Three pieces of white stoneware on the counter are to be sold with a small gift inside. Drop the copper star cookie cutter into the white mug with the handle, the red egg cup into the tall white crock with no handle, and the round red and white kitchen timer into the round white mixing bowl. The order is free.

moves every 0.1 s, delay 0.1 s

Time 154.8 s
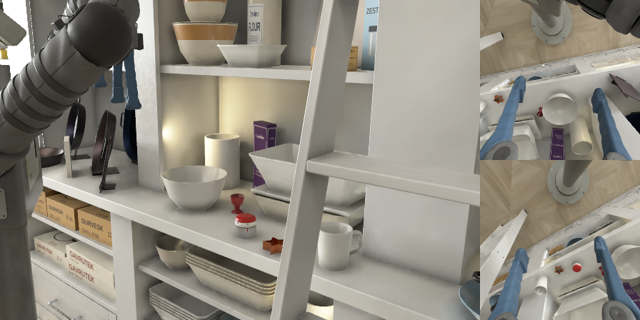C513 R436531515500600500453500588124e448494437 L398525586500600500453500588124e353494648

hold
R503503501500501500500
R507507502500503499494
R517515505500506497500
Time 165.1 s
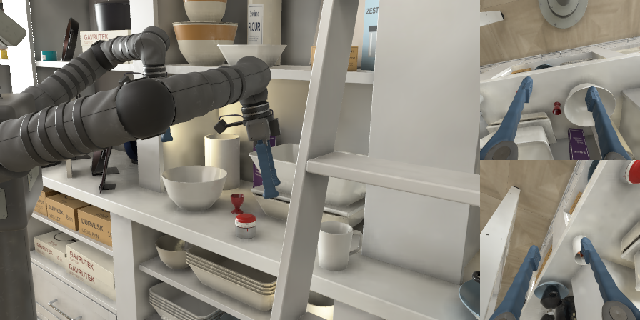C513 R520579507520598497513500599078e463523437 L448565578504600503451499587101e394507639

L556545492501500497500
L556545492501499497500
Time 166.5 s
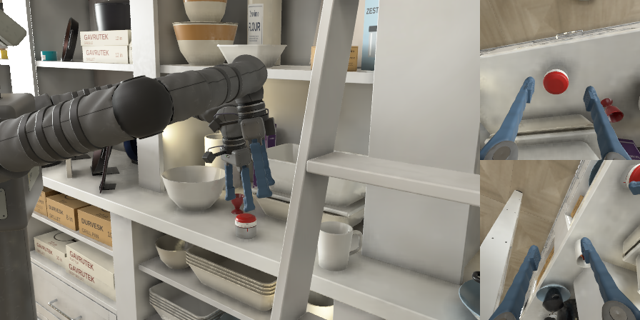C513 R518579506519598497513501599078e463523437 L504610569509599506449499586094e428534609

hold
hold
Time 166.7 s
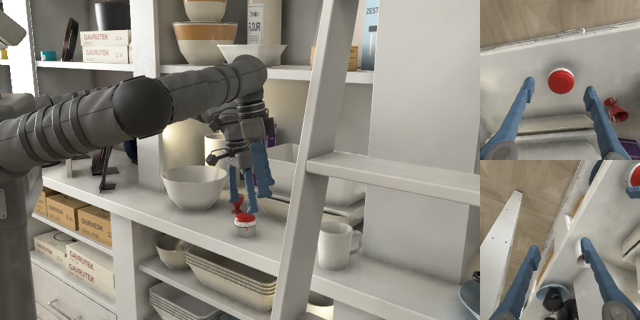C513 R518579506519598497513500599078e463523437 L505611568510599506449500586094e428534608

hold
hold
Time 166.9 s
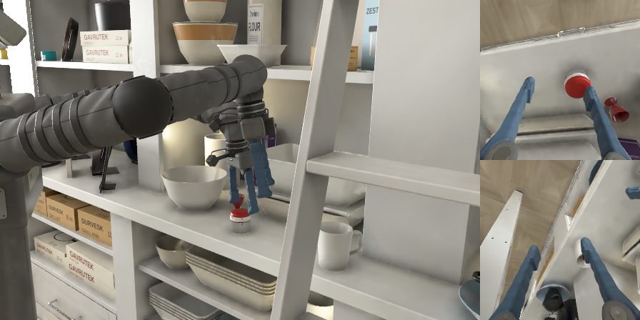C513 R518579506519598497513500599078e463523437 L505611568510599506449500586094e428534608

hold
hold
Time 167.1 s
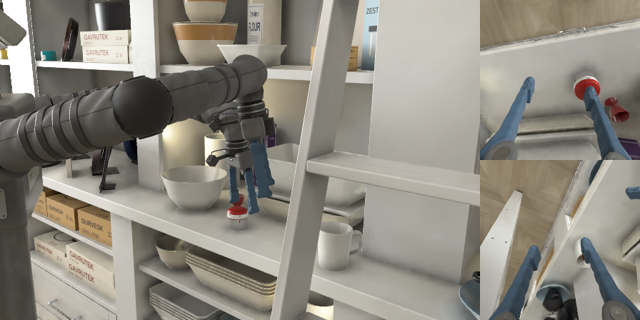C513 R518579506519598497513500599078e463523437 L505611568511599506449500586094e428534608

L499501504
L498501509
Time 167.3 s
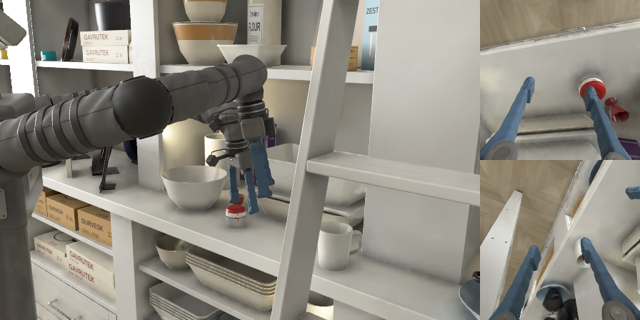C513 R518579506519598497513500599078e463523437 L505611568511599506449500586094e428534608

L495502518500499500500
L491504526500499500497
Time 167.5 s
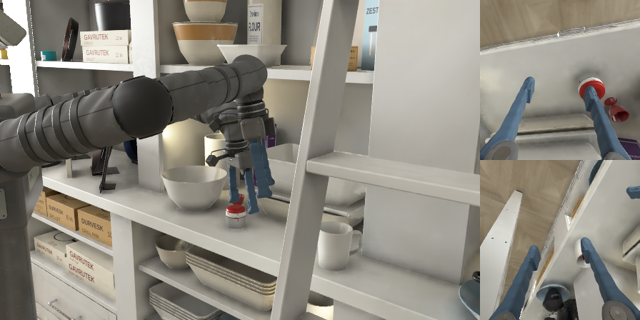C513 R518579506519598497513500599078e463523437 L505611569511599507449500586094e428534609

L488509536500498500500
L487516541499498500496
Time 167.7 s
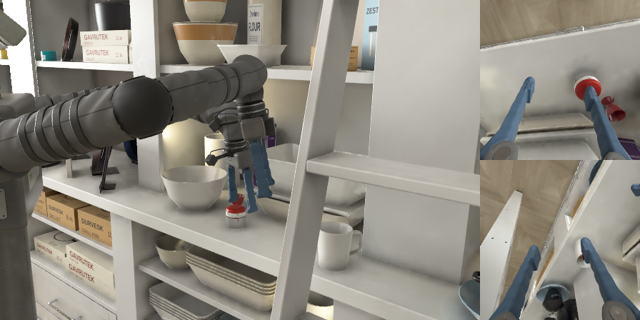C513 R518579506519598497513500599078e463523437 L503612574511599507448500586094e425534615

L490527534
L495536522
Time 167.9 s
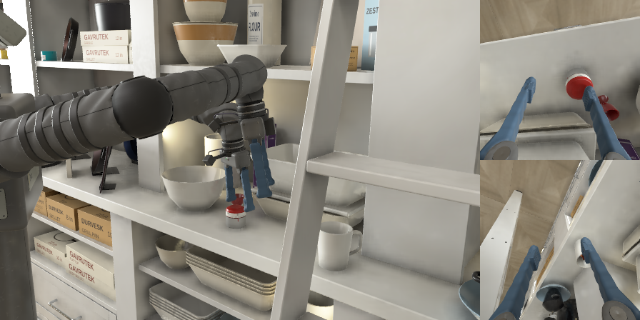C513 R518579506519598497513500599078e463523437 L502613579511599507448500585090e424535617

L499540511500500500500
L501538505
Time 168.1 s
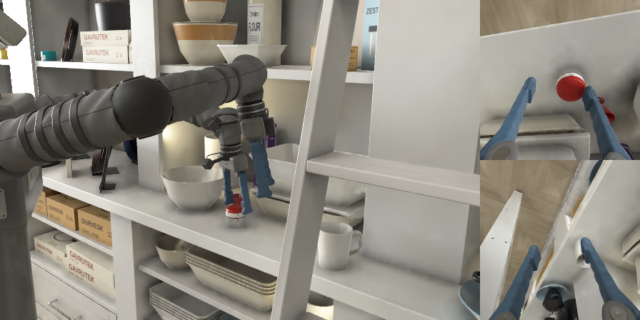C513 R518579506519598497513500599078e463523437 L501618584511599506447501585090e423538621

L500543502
L500545502498500500497
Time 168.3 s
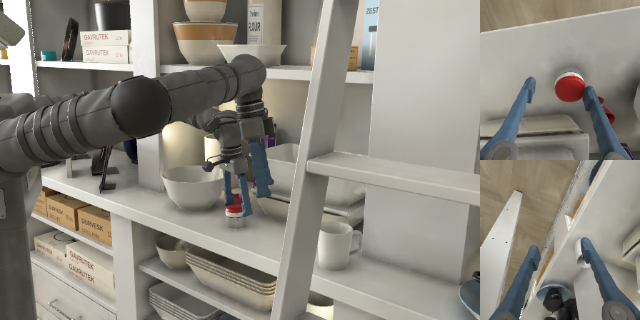C513 R517578506519598497513500599078e463523437 L501619585511599509447498585092e424538618

L502502501500500500510
hold
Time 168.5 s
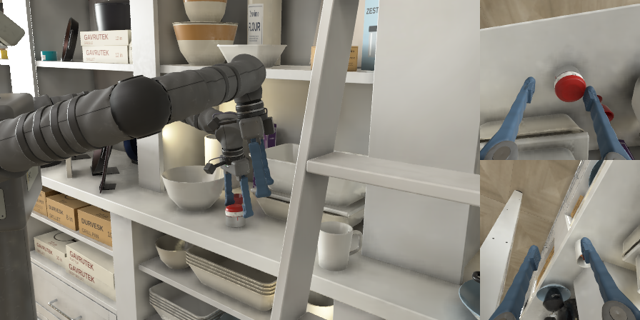C513 R517578506519598497513500599078e463523437 L501620586508599515446492584093e425537615

hold
hold
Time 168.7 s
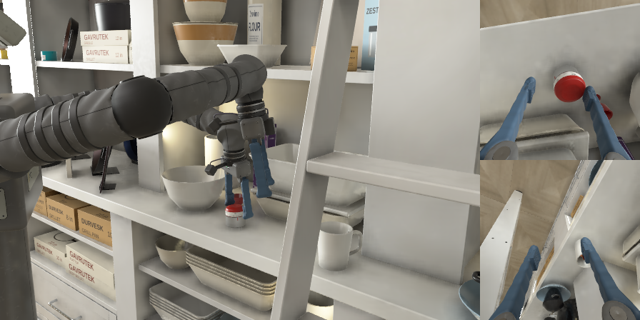C513 R518579506519598497513500599078e463523437 L502620585508599515447492584097e425537616

L501498500496500497490
L501498499
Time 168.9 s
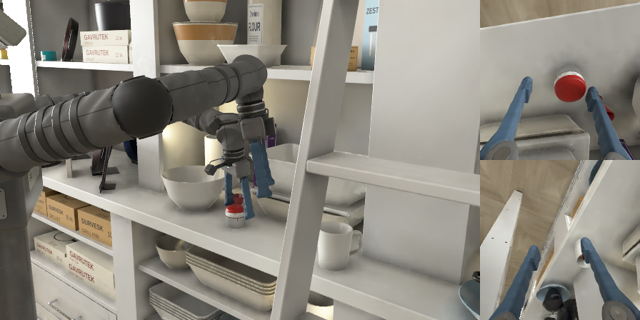C513 R518579506519598497513500599078e463523437 L502620585509599512447494584102e425537617

hold
L500499499499500500500
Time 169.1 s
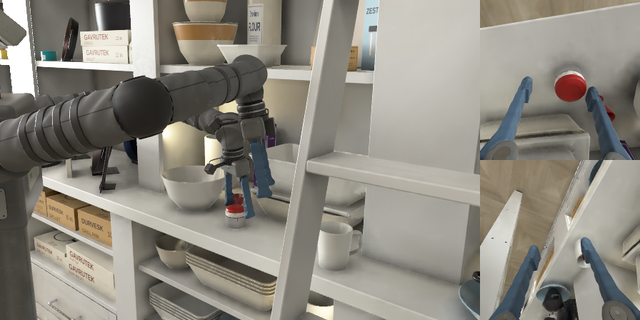C513 R518579506519598497513500599078e463523437 L502620585510599511447497585102e424538619

hold
hold
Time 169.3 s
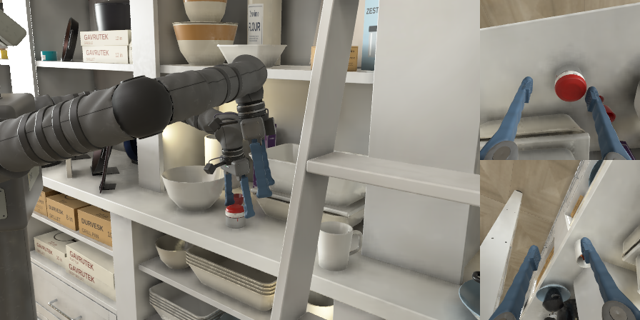C513 R518579506519598497513500599078e463523437 L502619585510599510447497585092e424538619

hold
L498504503499500500505
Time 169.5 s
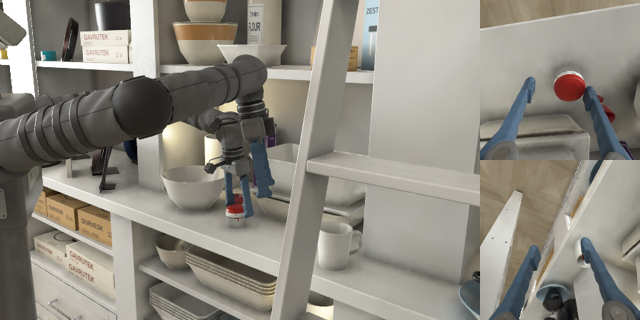C513 R518579506519598497513500599078e463523437 L502619585510599510447497585092e424538618

L497509506497500499500
L495518510495499499500
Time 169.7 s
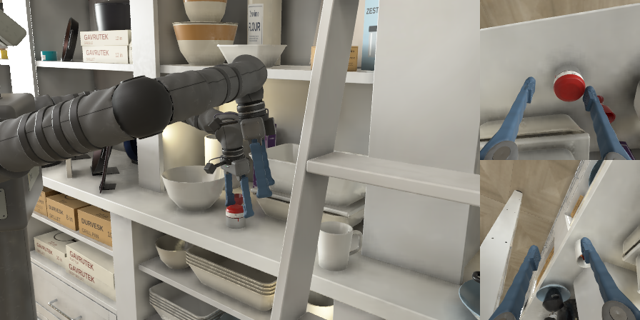C513 R518579506519598497513500599078e463523437 L502620585510599510447497585092e424538619

L494525512494499498495
L495526510495499499500
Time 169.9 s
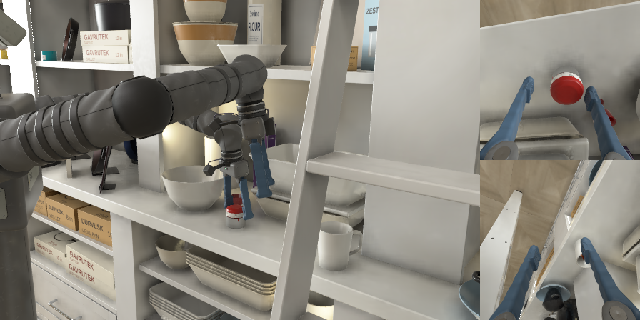C513 R518579506519598497513500599078e463523437 L501624588511599506446501584097e422541623

L497522506
L499513502
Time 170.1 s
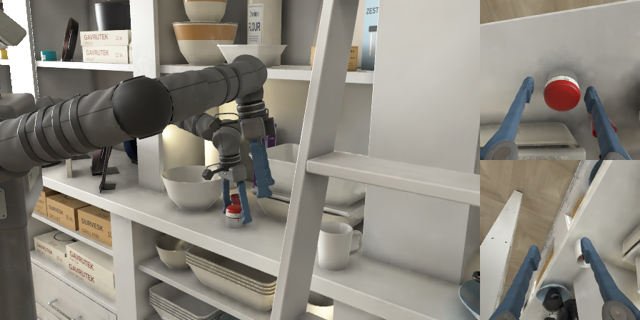C513 R518579506519598497513500599078e463523437 L500628589511599504446503584088e421543625

hold
hold
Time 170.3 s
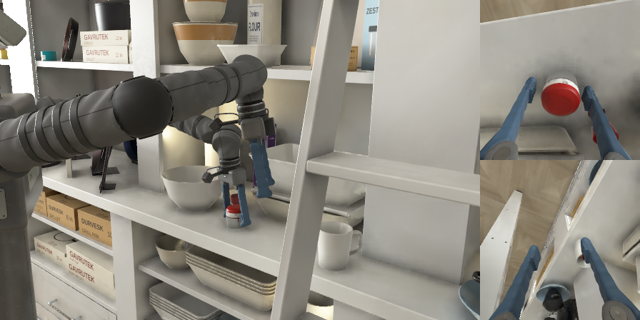C513 R518579506519598497513500599078e463523437 L500629589511599504446503584088e421544625

L500501500
hold
hold
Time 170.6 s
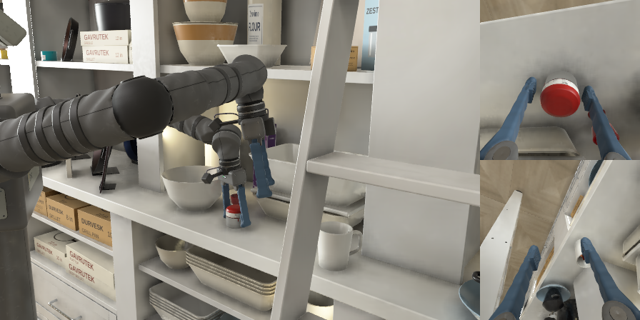C513 R518579506519598497513500599078e463523437 L500630589511599504446503584088e421544625

hold
hold
L500500500500500500460
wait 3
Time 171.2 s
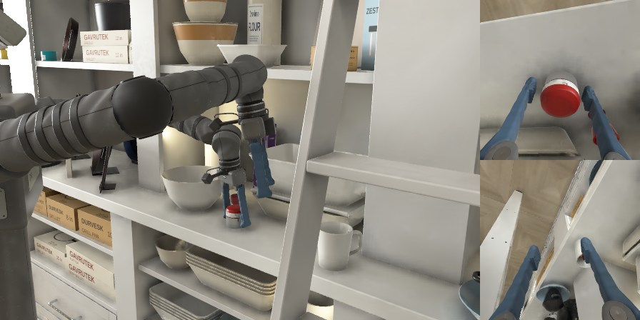C513 R518579506519598497513500599078e463523437 L500630589511599504446503584082e421544625

hold
hold
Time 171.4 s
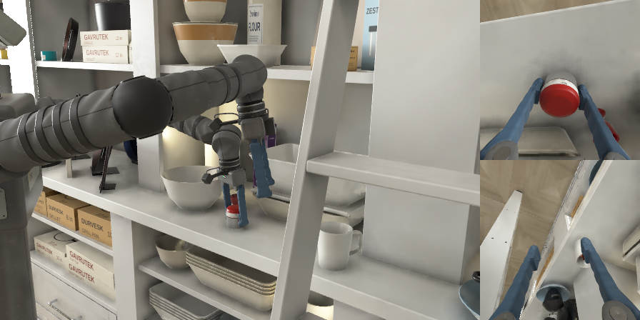C513 R518579506519598497513500599078e463523437 L500630589511599504446503584061e421544625

L500497500
L499491501
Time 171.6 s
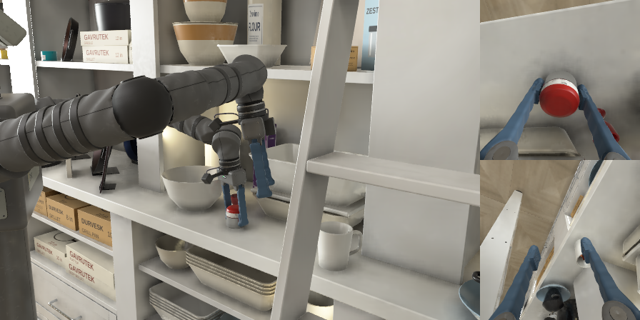C513 R518579506519598497513500599078e463523437 L500630589511599503446503584061e421544625

L497478504500499499500
L494463507501499499500
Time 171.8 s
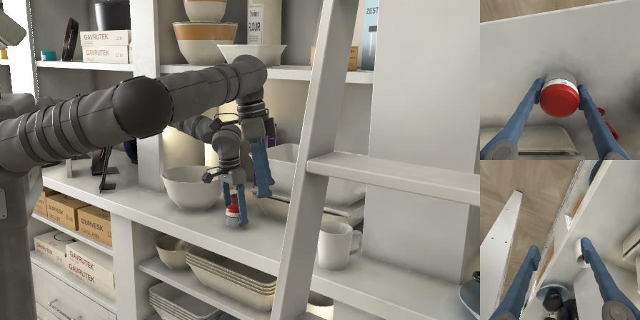C513 R518579506519598497513500599078e463523437 L500627589512599504446503584061e420543626

L490449510501498499500
L487439513502498499500
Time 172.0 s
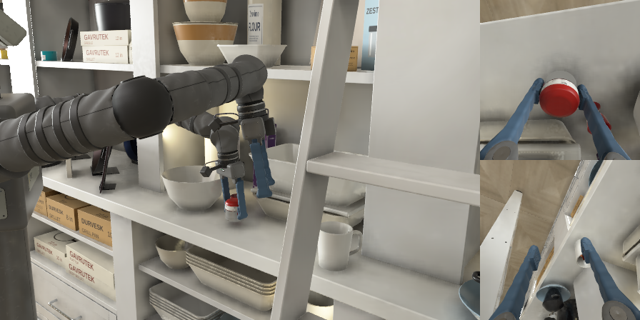C513 R518579506519598497513500599078e463523437 L499623590512599504445503584061e419541627

L482435519502497499500
L478435524503497499500
